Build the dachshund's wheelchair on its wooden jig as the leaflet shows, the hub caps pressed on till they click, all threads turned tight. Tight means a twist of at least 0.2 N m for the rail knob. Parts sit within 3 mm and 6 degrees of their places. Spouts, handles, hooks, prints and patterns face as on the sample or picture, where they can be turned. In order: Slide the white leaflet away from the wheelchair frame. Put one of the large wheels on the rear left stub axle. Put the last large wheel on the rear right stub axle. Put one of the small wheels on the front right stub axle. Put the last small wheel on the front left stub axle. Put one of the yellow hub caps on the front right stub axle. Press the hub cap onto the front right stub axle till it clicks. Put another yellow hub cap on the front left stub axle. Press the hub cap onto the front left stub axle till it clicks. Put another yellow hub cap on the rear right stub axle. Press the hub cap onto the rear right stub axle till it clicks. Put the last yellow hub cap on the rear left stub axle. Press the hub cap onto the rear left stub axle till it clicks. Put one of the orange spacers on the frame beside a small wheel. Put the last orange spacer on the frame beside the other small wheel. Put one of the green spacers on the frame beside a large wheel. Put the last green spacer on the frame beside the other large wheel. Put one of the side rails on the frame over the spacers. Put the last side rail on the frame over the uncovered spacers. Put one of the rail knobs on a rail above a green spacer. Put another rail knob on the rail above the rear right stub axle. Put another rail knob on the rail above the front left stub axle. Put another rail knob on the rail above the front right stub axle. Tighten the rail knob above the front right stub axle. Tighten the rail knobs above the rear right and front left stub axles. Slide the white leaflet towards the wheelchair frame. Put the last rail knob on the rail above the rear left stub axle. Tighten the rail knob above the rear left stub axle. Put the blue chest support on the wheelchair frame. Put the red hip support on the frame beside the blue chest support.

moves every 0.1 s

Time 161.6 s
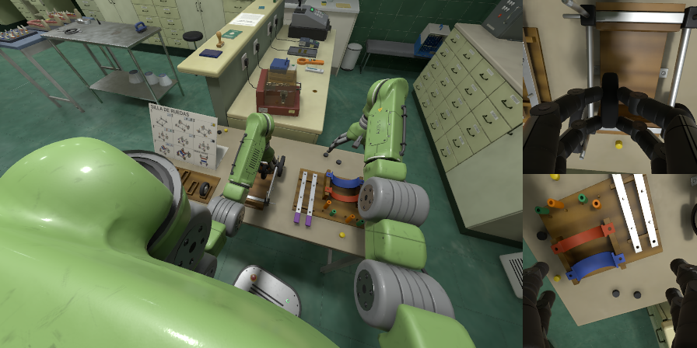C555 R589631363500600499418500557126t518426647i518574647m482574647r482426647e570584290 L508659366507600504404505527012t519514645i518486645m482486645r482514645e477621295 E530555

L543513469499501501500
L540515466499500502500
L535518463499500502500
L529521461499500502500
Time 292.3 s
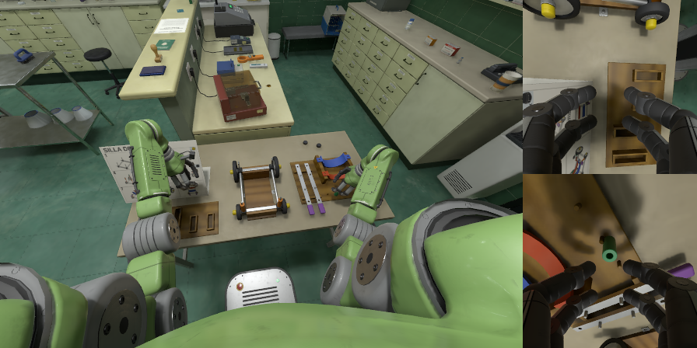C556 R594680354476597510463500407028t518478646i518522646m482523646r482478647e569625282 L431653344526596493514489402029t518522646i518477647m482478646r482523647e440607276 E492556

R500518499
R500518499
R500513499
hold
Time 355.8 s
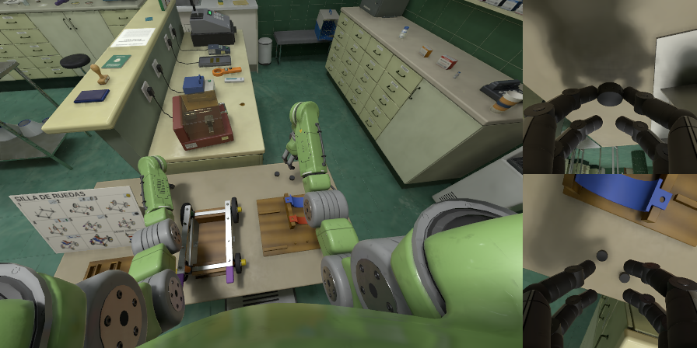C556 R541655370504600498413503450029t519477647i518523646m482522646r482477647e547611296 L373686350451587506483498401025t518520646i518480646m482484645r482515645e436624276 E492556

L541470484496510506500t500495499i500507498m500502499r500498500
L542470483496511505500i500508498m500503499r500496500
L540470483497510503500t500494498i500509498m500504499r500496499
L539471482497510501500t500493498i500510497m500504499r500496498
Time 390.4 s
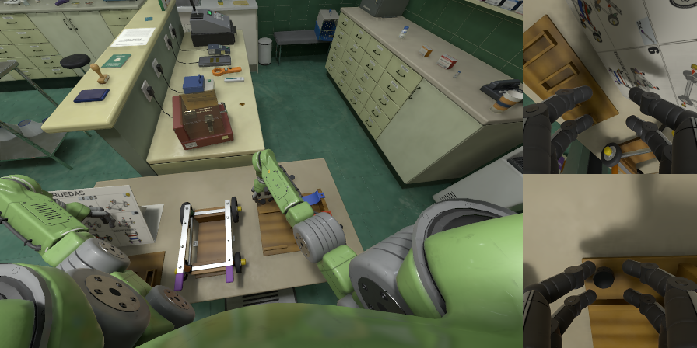C556 R507686342501600496599500514026t518478646i518520646m482522646r482477646e540611277 L363655294515599494541500591038t518527646i518473646m482473646r482527647e420598258 E492556

R501499494505500501500t500501500i500499500m500499500
R501500498503500501500t500504499i500495499m500496499r500504499
R501500499t500500501i500501501m500500501r500501501
Rt500499501i500502501m500501501
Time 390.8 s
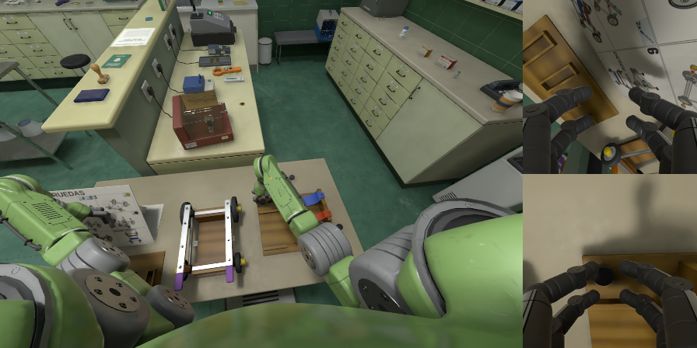C556 R507686341500600501599500514019t518481646i518517645m482518646r482481646e541612272 L363655294515599494541500591038t518527646i518473646m482473646r482527647e420598258 E492556

Rt500498501r500499501
hold
hold
R497507498499500500500
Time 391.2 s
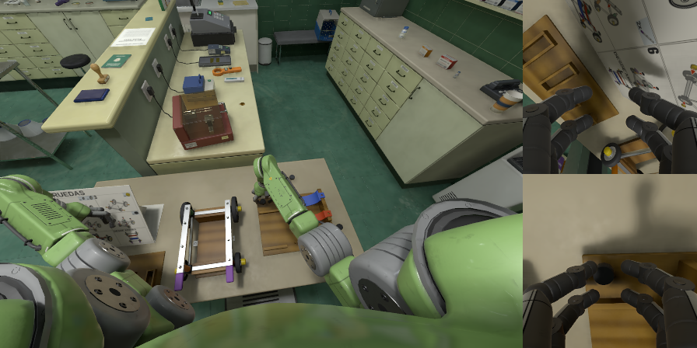C556 R507686341500600501599500514024t518479647i518520647m482520647r482480647e541612272 L363655294515599494541500591038t518527646i518473646m482473646r482527647e420598258 E492556

R494514496
R496514497
R499511498
R500506499
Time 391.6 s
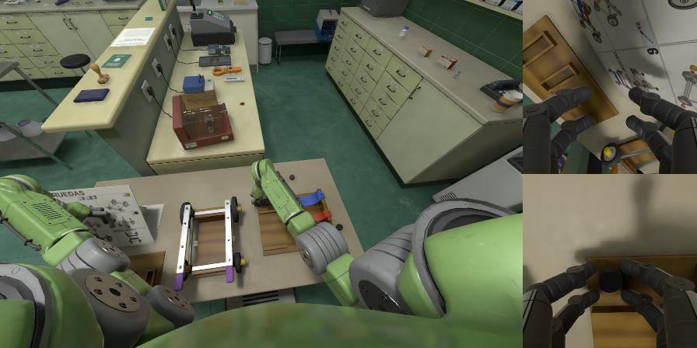C556 R505692340500600500599500514025t518479647i518520647m482520647r482480647e540614273 L363655294515599494541500591038t518527646i518473646m482473646r482527647e420598258 E492556

R501501499500500500500
hold
Rt500504500i500497500m500497500r500503500
Rt500506500i500495500m500495500r500506500
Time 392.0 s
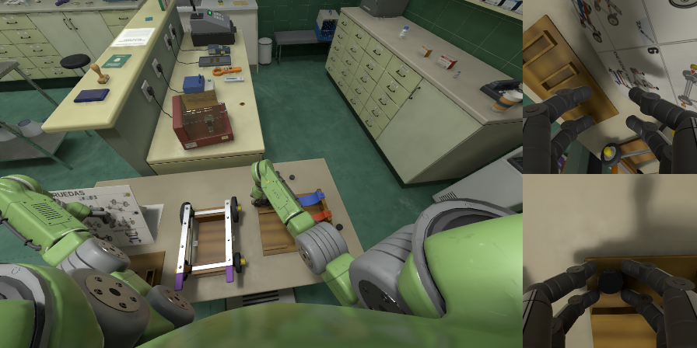C556 R505692340500600500599500514023t518480647i518520647m482520647r482480647e540614273 L363655294515599494541500591038t518527646i518473646m482473646r482527647e420598258 E492556

R501500500t500506500i500495500m500495500
Rt500506500i500495500m500495500r500506500
Rt500506500i500495500m500495500r500506500
Rt500506500i500495500m500495500r500506500
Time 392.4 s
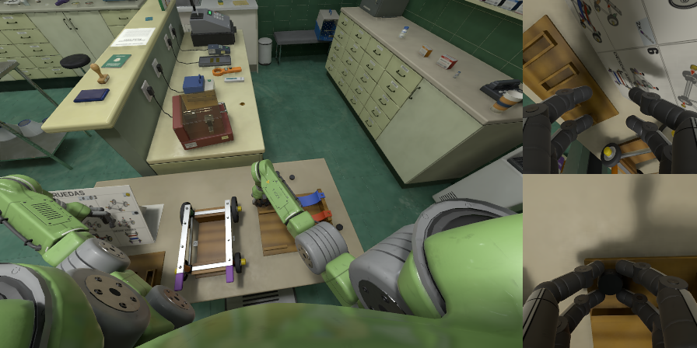C556 R505693340500600500599500514009t518488647i518514647m482514647r482487647e540614273 L363655294515599494541500591038t518527646i518473646m482473646r482527647e420598258 E492556

Rt500506500i500495500m500494500r500506500
Rt500506500i500495500m500494500r500506500
Ri500494499m500494499r500501499
Rt500501499i500494499m500499499
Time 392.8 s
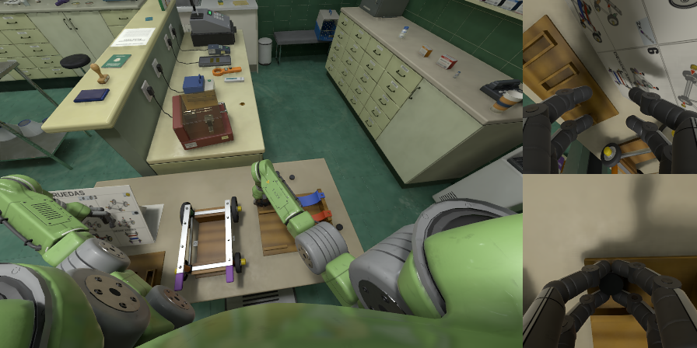C556 R505693340500600500599500514000t518494648i518509647m482509647r482492647e540614273 L363655294515599494541500591038t518527646i518473646m482473646r482527647e420598258 E492556

Rt500505497i500493497m500493497r500508497
Rt500509496i500489495m500489495r500514495
Rt500512495i500486493m500485493r500517493
Rm500486494
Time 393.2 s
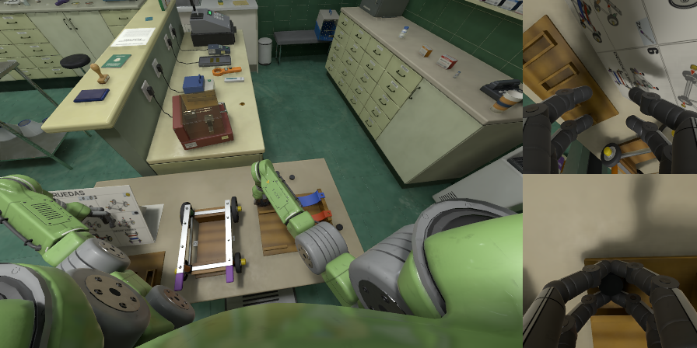C556 R505693340500600500599500514000t519496646i518507646m482506646r482496646e540614273 L363655294515599494541500591038t518527646i518473646m482473646r482527647e420598258 E492556

hold
Rr500510495
hold
hold
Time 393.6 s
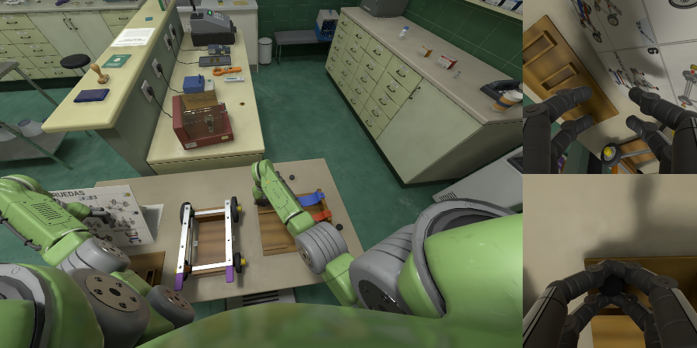C556 R505693340500600500599500514000t520499645i518505645m482504645r482498645e540614273 L363655294515599494541500591038t518527646i518473646m482473646r482527647e420598258 E492556

R500490499e501504499 Le500499500
R498478499
R490466498
R481458497
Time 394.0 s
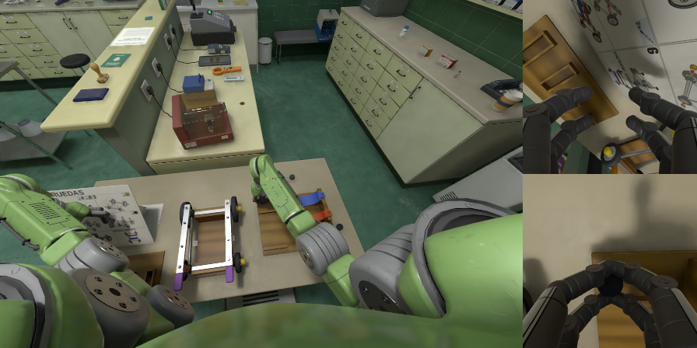C556 R503683340500600500599500514000t520499645i518505645m482504645r482498645e540612272 L363654294514599494541500591038t518527646i518473646m482473646r482527647e420597258 E492556

R474457495
R468459493501500500500
R464462491
R461465489
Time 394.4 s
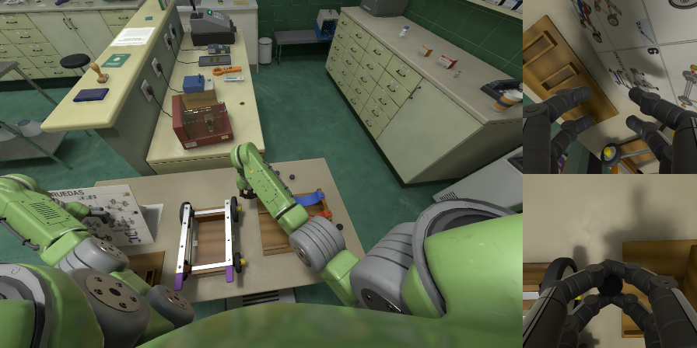C556 R489665337500600502599499514000t520499645i518505645m482504645r482498645e535606274 L363654294515599494541500591038t518527646i518473646m482473646r482527647e420597258 E492556

R459468489
R457472488
R455476486
R453480485
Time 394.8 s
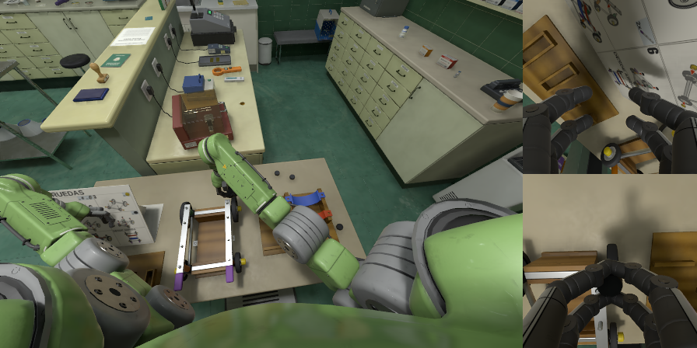C556 R470653332501600501599499514000t520499646i518505645m482504645r482498645e525600278 L363654294514599494541500591038t518527646i518473646m482473646r482527647e420597258 E492556

R452485484
R451488484
R451494484
R451500483
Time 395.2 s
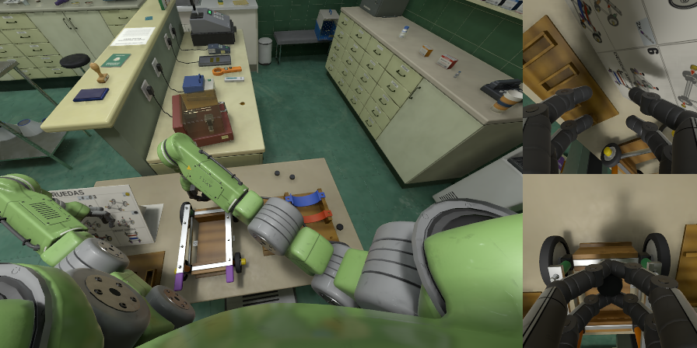C556 R448648325501600501599499514000t520498646i518505645m482504646r482498645e510595281 L363654294514599494541500591038t518527646i518473646m482473646r482527647e421597258 E492556

R455507484499500502500
R461511485
R474512490
R487511495
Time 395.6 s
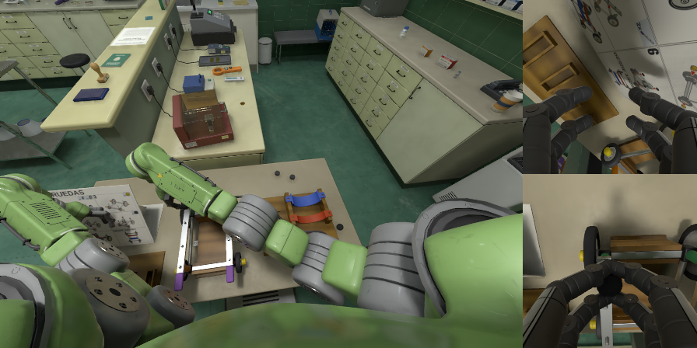C556 R431652319501600500599499514000t520498646i518505645m482504646r482498645e498594281 L364654294514599494541500591038t518527646i518473646m482473646r482527647e421597258 E492556

R496507498
hold
hold
hold
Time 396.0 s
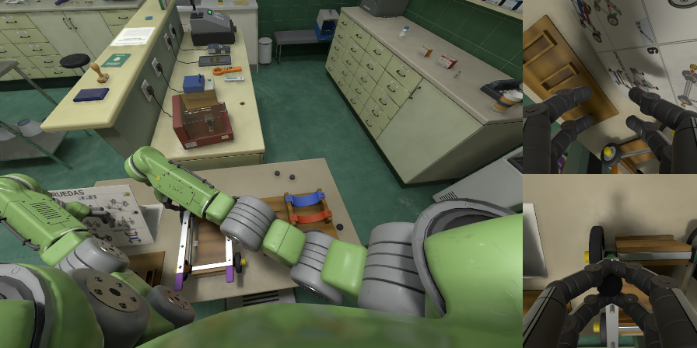C556 R429654318500600500599500514000t520497646i518506646m482504646r482498645e497595281 L363654294514599494541500591038t518527646i518473646m482473646r482527647e421597258 E492556

hold
hold
hold
R503499499
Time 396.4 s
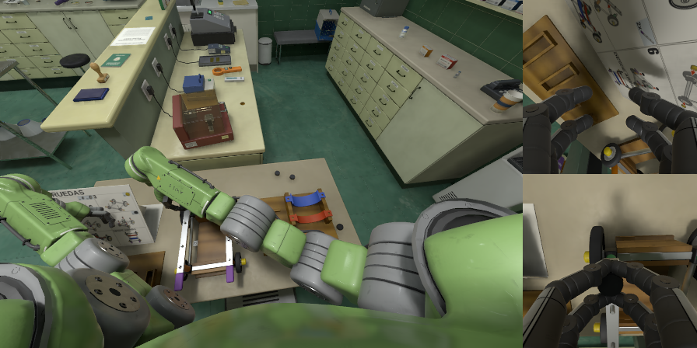C556 R429654319500600500599500514000t520496647i518507646m482504646r482498645e498595281 L363654294515599494541500591038t518527646i518473646m482473646r482527647e421597258 E492556

hold
hold
Re496510502
Re496510502
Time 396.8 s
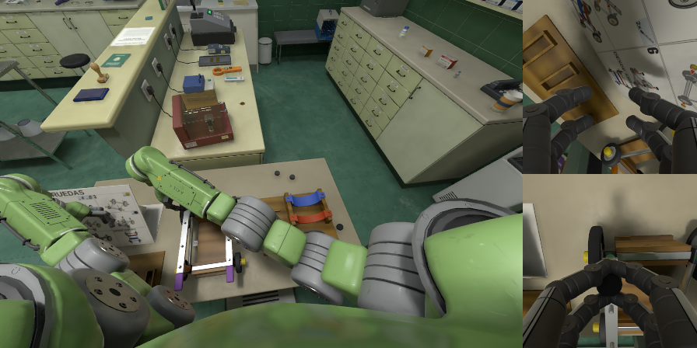C556 R429654319500600500599500514000t520497646i518506646m482504646r482498645e498596281 L363654294515599494541500591038t518527646i518473646m482473646r482527647e421597258 E492556

hold
Re497506502
R502500499
R502501499
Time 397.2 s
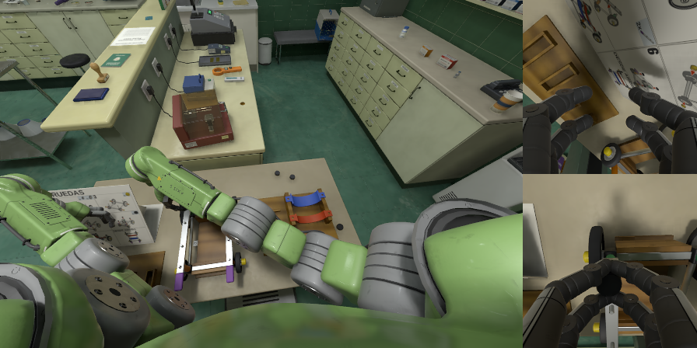C556 R429654319500600500599500514000t520496647i518507646m482504646r482498645e498597281 L363654294515599494541500591038t518527646i518473646m482473646r482527647e421597258 E492556

R502502499
R503503499
R502503499
R501503499
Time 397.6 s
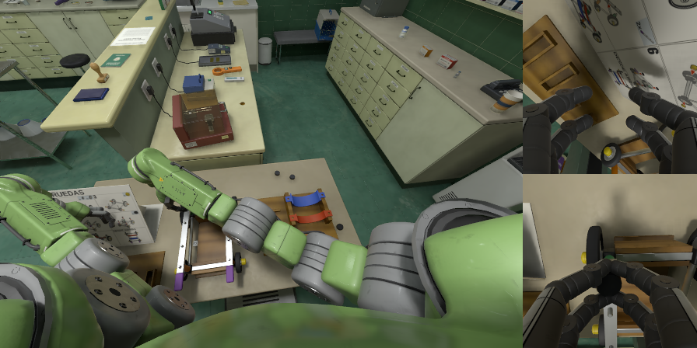C556 R430656319500600500599500514000t520496647i518507646m482505646r482498645e498598281 L363654294515599494541500591038t518527646i518473646m482473646r482527647e421597258 E492556

R501503499
R502504499500500500500
R502504499
R502505499
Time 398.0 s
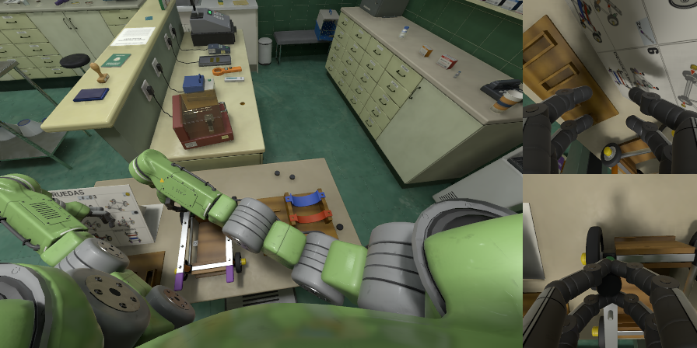C556 R430657319499600500599500514000t520496647i518507646m482505646r482498645e498598281 L363654294515599494541500591038t518527646i518473646m482473646r482527647e421597258 E492556

R502507499m500488494
R501499499500500500500
hold
hold
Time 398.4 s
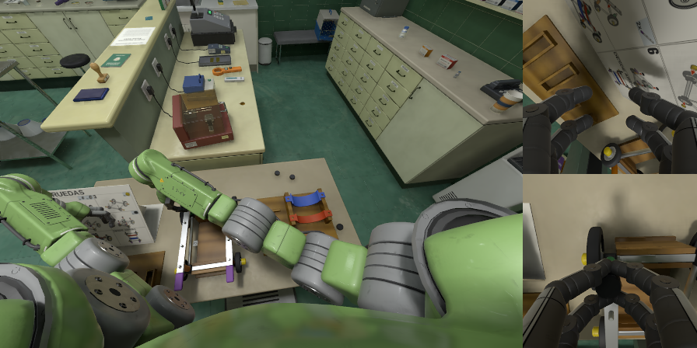C556 R429657319499600500599501514000t520496647i518507646m482506646r482498644e498598281 L363654294515599494541500591038t518527646i518473646m482473646r482527647e421597258 E492556

hold
R502499499
hold
R502499499
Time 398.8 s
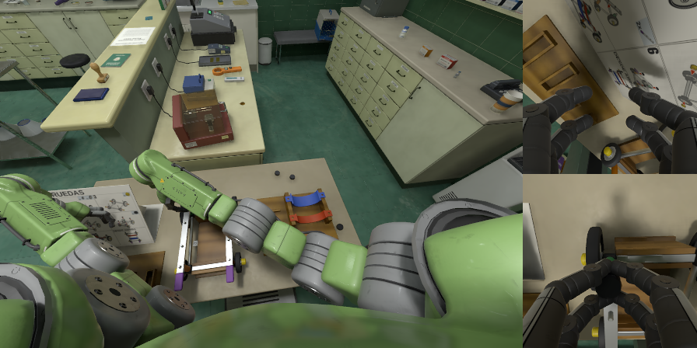C556 R430657319499600500599501514000t520496647i518507646m482506646r482498645e498599281 L363654294515599494541500591038t518527646i518473646m482473646r482527647e421597258 E492556

R503499499500500499500
R503499499
R502499498
R501500497
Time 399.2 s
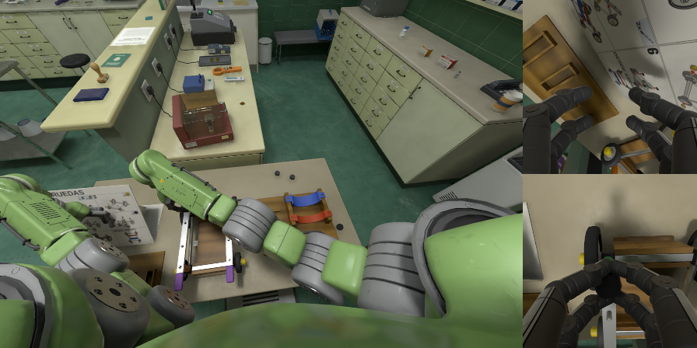C556 R430657318500600500599500514000t520496647i518507646m482506646r482498645e498598281 L363654294515599494541500591038t518527646i518473646m482473646r482527647e421597258 E492556

R500500498
R499499499
R499499500
R500500501
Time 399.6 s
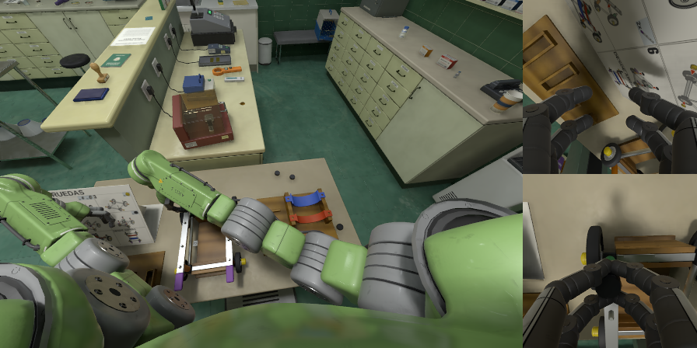C556 R429657318500600500599500514000t520496647i518507646m482506646r482498645e497598281 L363654294515599494541500591038t518527646i518473646m482473646r482527647e421597258 E492556

R502500501
R503499501
R504499499
R504500498
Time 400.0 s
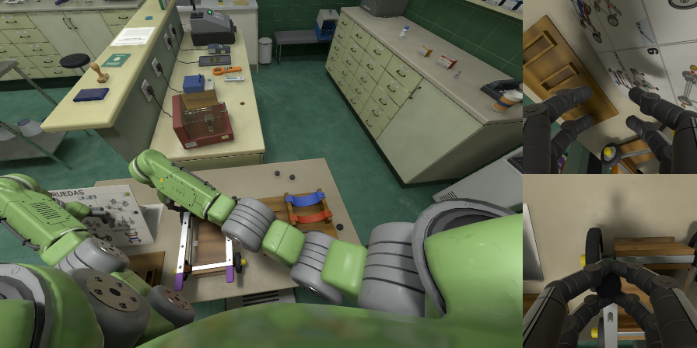C556 R430657319500600500599500514000t520496647i518507646m482506646r482498645e498598282 L363654294515599494541500591038t518527646i518473646m482473646r482527647e421597257 E492556

R502500498
R500500498
R500502498
R501503499
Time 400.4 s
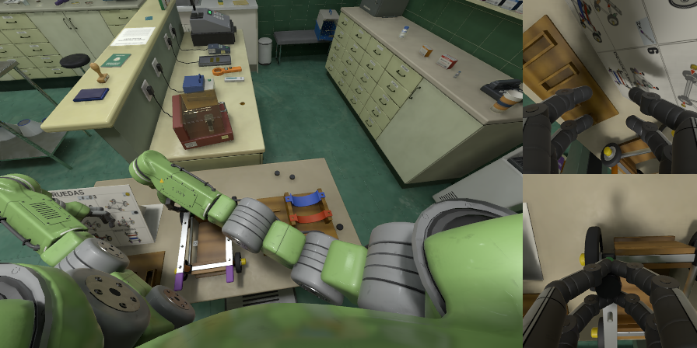C556 R430658319500600500599500514000t520496646i518507646m482506646r482499644e497599281 L363654294515599494541500591038t518527646i518473646m482473646r482527647e421597258 E492556

R501505499
R502506499
R502505499
hold
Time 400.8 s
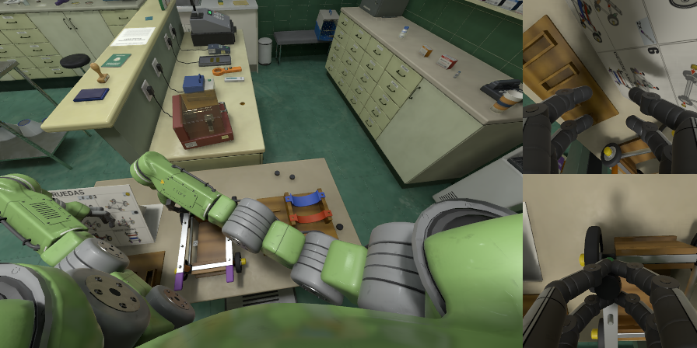C556 R430660319501600500599499514000t520496647i518507646m482507647r482499644e497599282 L363654294515599494541500591038t518527646i518473646m482473646r482527647e421597258 E492556

hold
hold
R501499500500502501500
R501499500500520500500
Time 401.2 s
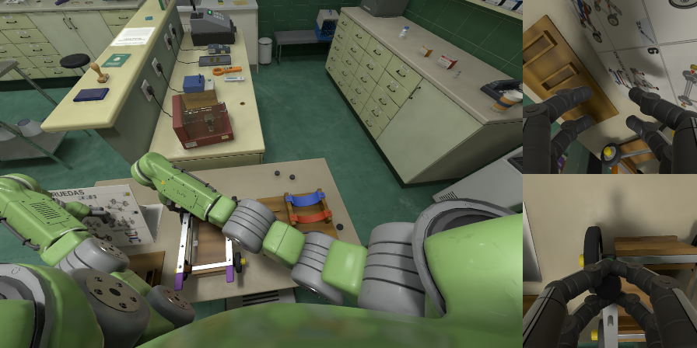C556 R430660319500600500599500513000t520496646i518507646m482507647r482499644e498600282 L363654294515599494541500591038t518527646i518473646m482473646r482527647e421597258 E492556

R502499500500540500500
R501499499500550500500
R501499500500552500500
R502499500501552500500
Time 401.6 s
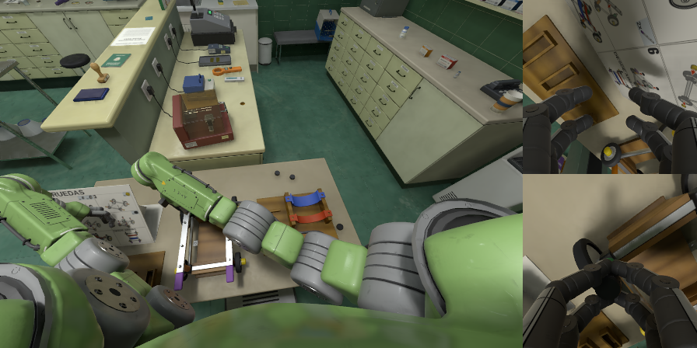C556 R430660319500600499585500447000t520496646i518507646m482507647r482499644e497603282 L363654294515599494541500591038t518527646i518473646m482473646r482527647e421597258 E492556

R502499500501552500500
R502500500500552500500
R502500500500552500500
R502499500500552500500
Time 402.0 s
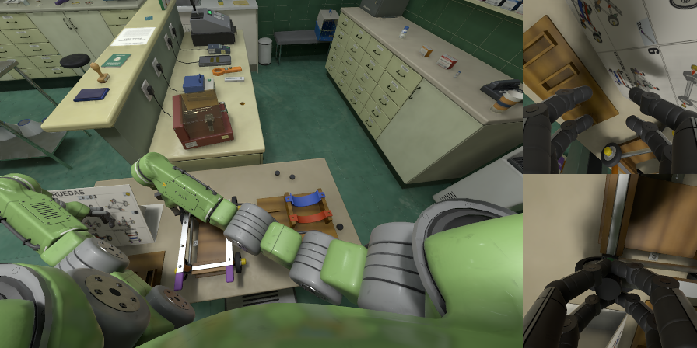C556 R430660319500600500522500402000t520496646i518507646m482507647r482500644e497606282 L364654294515599494541500591038t518527646i518473646m482473646r482527647e421597258 E492556

R502499500500552500500
R502499500500552500500
R503499500500552500500
R503499500500552500500
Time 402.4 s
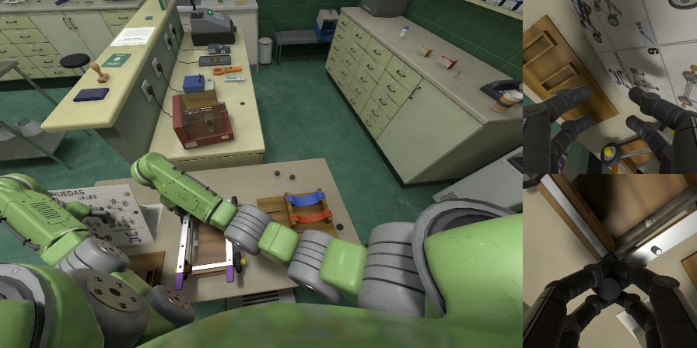C556 R430659319500600500446500416000t520497646i518507646m482507647r482500644e497609282 L364654294515599494541500591038t518527646i518473646m482473646r482527647e421597258 E492556

R502500500500552500500
R502500500500552500500
R503499499500552500500
R502499499500552500500
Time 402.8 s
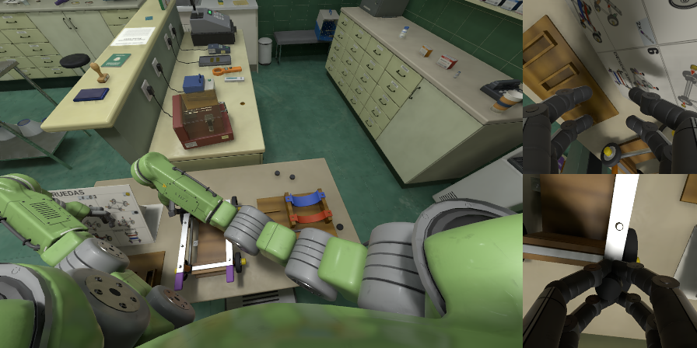C556 R430659319500600500402500479000t520497646i518508646m482508647r482500644e497612282 L364654294515599494541500591038t518527646i518473646m482473646r482527647e421597258 E492556

R502500499500552500500
R502500499500552500500
R502499499500552500500
R503499499500552500500
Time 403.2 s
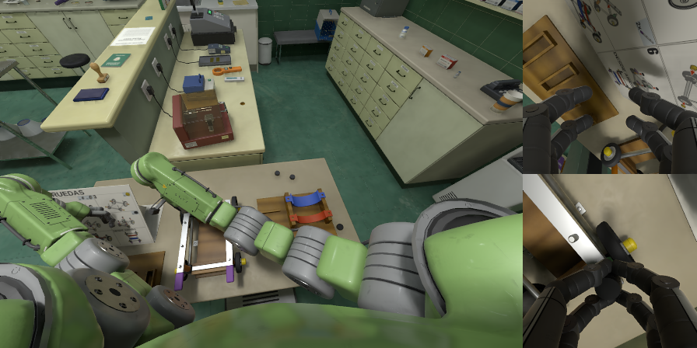C556 R430659318500600500416500554000t520497646i518507646m482509648r482499644e496614282 L364654294515599494541500591038t518527646i518473646m482473646r482527647e421597258 E492556

R502499499500549500500m500483492
R502499499500532500500
R502500499500512500500
hold
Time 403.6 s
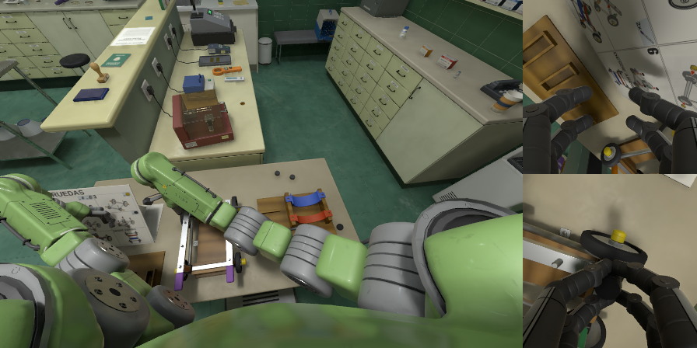C556 R430659319500600500451500587000t520497646i518507646m482509648r482499644e496614282 L364654294515599494541500591038t518527646i518473646m482473646r482527647e421597258 E492556

R502499499
hold
Rt499504497i500492496m500489494r500503498
Rt499493499i500503498m500501497r500491501
Rt499485500i500512500m500510499r500482503
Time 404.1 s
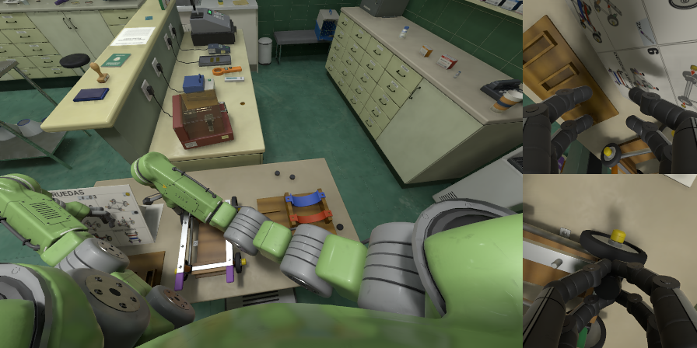C556 R430659319500600500451500587000t520495646i518508646m482510647r482498644e496614282 L364654294515599494541500591038t518527646i518473646m482473646r482527647e421597258 E492556

Rt499484501i500513501m500511500r500480503
Rt498486501r500482503
Rt498491500r500487501
Rt498495500r500492500
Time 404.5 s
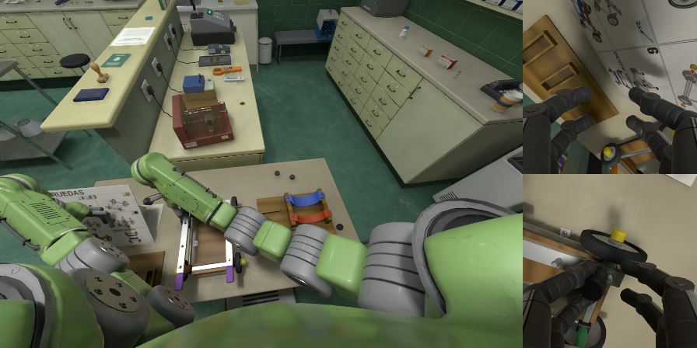C556 R430659319500600500451500587026t519478646i518520646m482520647r482477647e496614282 L363654294514599494541500591038t518527646i518473646m482473646r482527647e421597258 E492556

hold
R501495499t499501500i500497499m500496499r500504499
R501490499t500507498i500491497m500491497r500512497
R502487499t501501500i500501500m500501500r500501500
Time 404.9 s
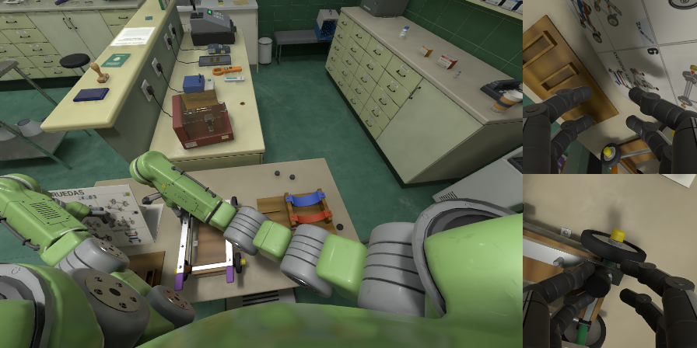C556 R430658318500600500451500587024t518478646i518517646m482517646r482477646e496614283 L364654294515599494541500591038t518527646i518473646m482473646r482527647e421597258 E492556

R502488499i500503501m500503501r500499501
R502492499t500501500i500499500m500499500r500502500
Rt500506498i500492497m500492497r500509497
Rt500501500i500502500m500502500r500501500
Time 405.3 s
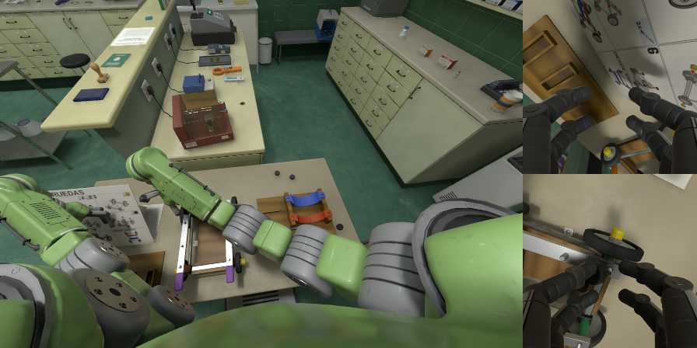C556 R430654319500600500451500587019t518480645i518515645m482515645r482481645e495612283 L363654294515599494541500591038t518527646i518473646m482473646r482527647e421597258 E492556

Rt500499501r500499501
Ri500506502
Rr500499501
R504498501e503495500
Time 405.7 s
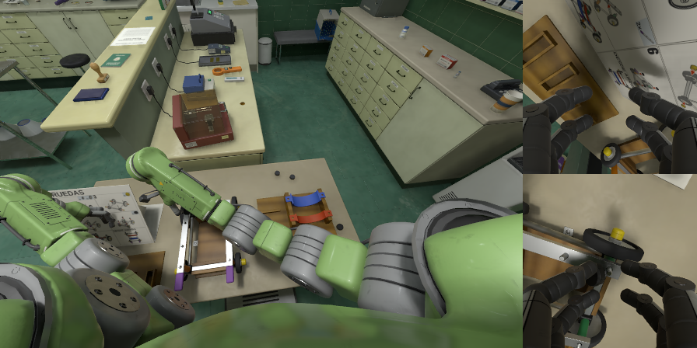C556 R430654319500600500451500587025t518479646i518520646m482520646r482480646e495612283 L363654294515599494541500591038t518527646i518473646m482473646r482527647e421597258 E492556

R511494505
R520490511500497501500
R531490519500491501500
R539491525500486501500
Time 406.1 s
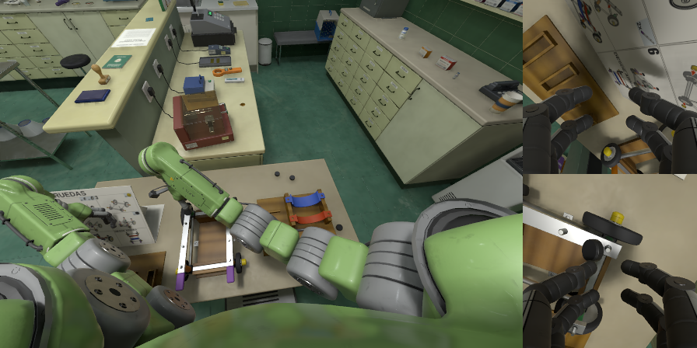C556 R438653324499600500445500584025t518479646i518520646m482520646r482480647e501614285 L364656294515599494541500591038t518527646i518473646m482473646r482527647e421598258 E492556

R542495526499483500500
R541498526499482500500
R540501525500482500500
R540504525500482500500
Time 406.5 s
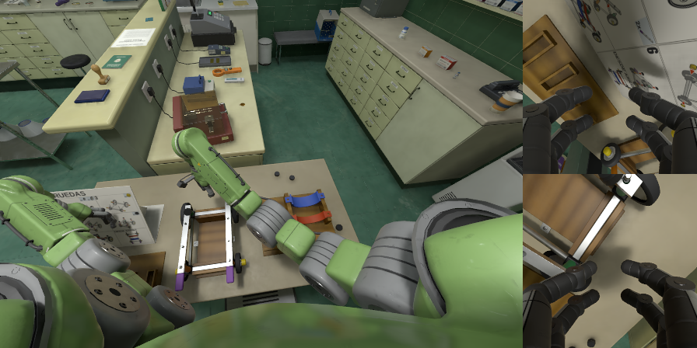C556 R455652336498600499425499567025t518479646i518520646m482520646r482480647e511615288 L363656294515599494541500591038t518527646i518473646m482473646r482527647e420598257 E492556

R540507525500482500500
R540509525500482500500
R539510525500482500500
R539512525500482500500
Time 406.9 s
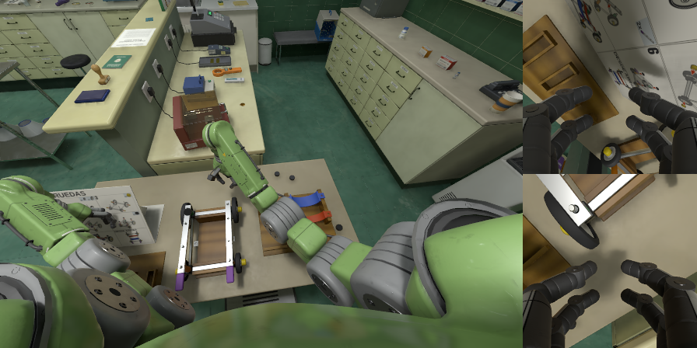C556 R472656347498600498410499544025t518479646i518520646m482520646r482480647e520617291 L363656294515599494541500591038t518527646i518473646m482473646r482527647e420598257 E492556

R539513525501482500500
R538514524501482500500
R538516524501482500500
R538518524501483500500
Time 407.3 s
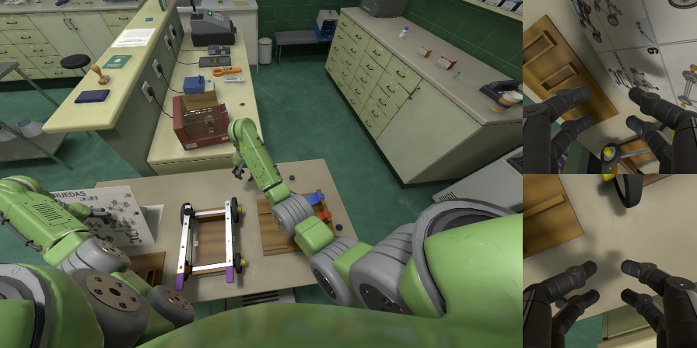C556 R488663359498600498401498517025t518479646i518520646m482520646r482480647e527619295 L363656293515599494541500591038t518527646i518473646m482473646r482527647e420598257 E492556

R537518523501483500500
R536519523501482500500
R536520522501482500500
R536521522502482499500
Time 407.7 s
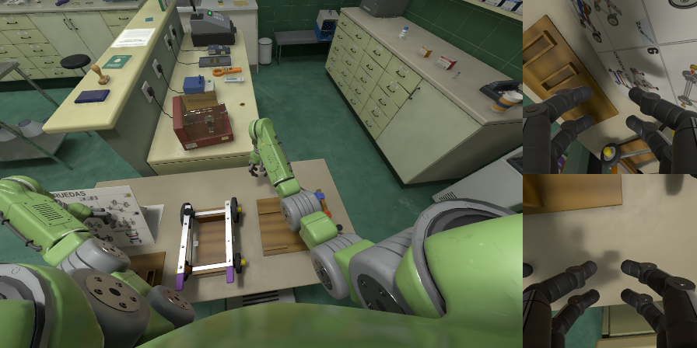C556 R504672369498600497401498490025t518479646i518520646m482520646r482480647e533620299 L363656293515599494541500591038t518527646i518473646m482473646r482527647e420598257 E492556

R535522521502482499500
R534523521502483500500
R533524520502487500500
R529522517501491499500
